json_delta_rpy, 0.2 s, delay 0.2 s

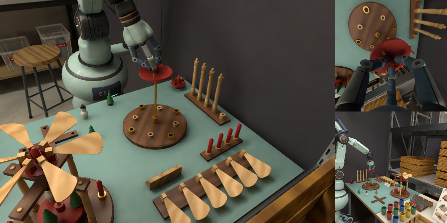R 398 54 1065, 26 31 -91, 65 65 40, 17, tips 0 -11 146, 14 10 146, -17 12 147. Base. Camera 1016 -296 1432, -65 44 -62, 54 84 4

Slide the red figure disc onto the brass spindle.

{"arm": {"position": {"x": 0.1, "y": -0.1, "z": -4.9}, "grip": 0.01}}
